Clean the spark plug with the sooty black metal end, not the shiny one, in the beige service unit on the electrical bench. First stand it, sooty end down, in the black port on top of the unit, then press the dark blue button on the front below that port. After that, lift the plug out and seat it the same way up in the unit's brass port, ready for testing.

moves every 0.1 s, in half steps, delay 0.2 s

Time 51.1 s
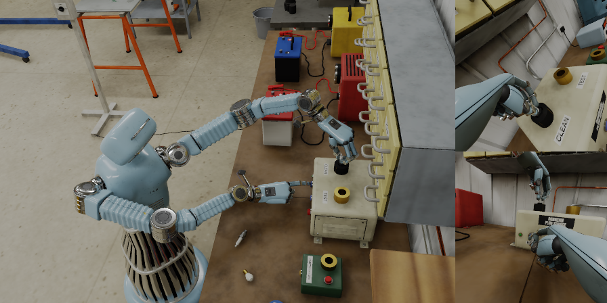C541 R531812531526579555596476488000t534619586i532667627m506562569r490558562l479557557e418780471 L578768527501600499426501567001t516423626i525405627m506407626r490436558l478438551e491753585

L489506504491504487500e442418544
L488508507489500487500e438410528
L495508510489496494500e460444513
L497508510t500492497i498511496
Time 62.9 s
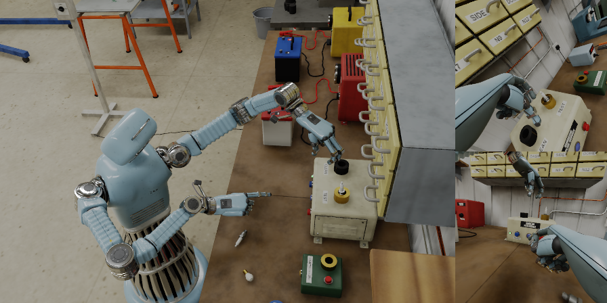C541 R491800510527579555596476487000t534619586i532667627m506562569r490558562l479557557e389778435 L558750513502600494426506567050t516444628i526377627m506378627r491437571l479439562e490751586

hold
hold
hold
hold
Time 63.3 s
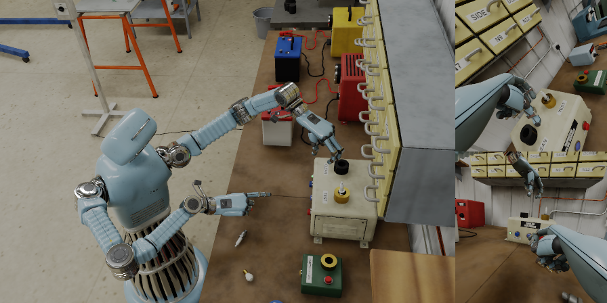C541 R491800510527579555596476488000t534619586i532667627m506562569r490558562l479557557e389778435 L558750514502600494426506567050t516444628i526377627m506378627r491437571l479439562e490752587

hold
hold
hold
hold
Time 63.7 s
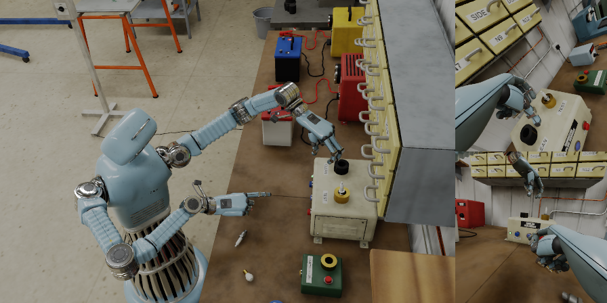C541 R491800510527579555596476488000t534619586i532667627m506562569r490558562l479557557e389778435 L558750514502600494426506567050t516444628i526377627m506378627r491437571l479439562e490752587

done
